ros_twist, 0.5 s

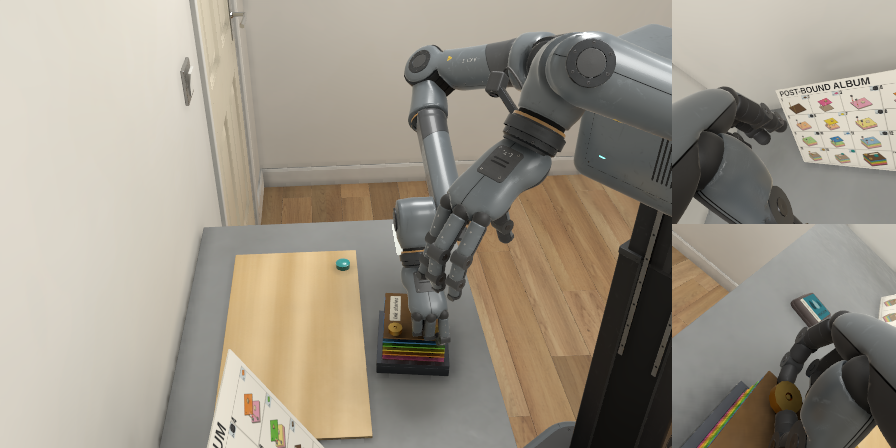R 401 -182 934, -2 1 -100, 53 85 0, 7, tips 14 29 107, 25 61 108, 6 44 67, -13 40 60. L 604 59 1367, 0 0 -100, -100 0 0, 96, tips 17 13 122, 29 -106 123, 6 -107 125, -18 -107 121. Base. Camera 1103 477 1858, -49 -66 -58, -79 61 -3

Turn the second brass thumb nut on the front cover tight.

right_twist: {linear: {x: 0.001, y: -0.002, z: 0.000}, angular: {x: 0.00, y: -0.01, z: -0.10}}
right_gripper: {position: 0.000}
right_thumb: {thumb_x: 0.001, thumb_y: 0.004, thumb_z: -0.002}
right_index: {index_x: 0.000, index_y: -0.002, index_z: -0.002}
right_middle: {middle_x: 0.000, middle_y: 0.002, middle_z: -0.006}
right_ring: {ring_x: 0.000, ring_y: 0.004, ring_z: -0.004}
left_twist: {linear: {x: 0.000, y: 0.000, z: 0.000}, angular: {x: 0.00, y: 0.00, z: 0.00}}
left_gripper: {position: 0.096}
left_thumb: {thumb_x: 0.000, thumb_y: 0.000, thumb_z: 0.000}
left_index: {index_x: 0.000, index_y: 0.000, index_z: 0.000}
left_middle: {middle_x: 0.000, middle_y: 0.000, middle_z: 0.000}
left_ring: {ring_x: 0.000, ring_y: 0.000, ring_z: 0.000}
cmd_vel: {linear: {x: 0.000, y: 0.000}, angular: {z: 0.000}}
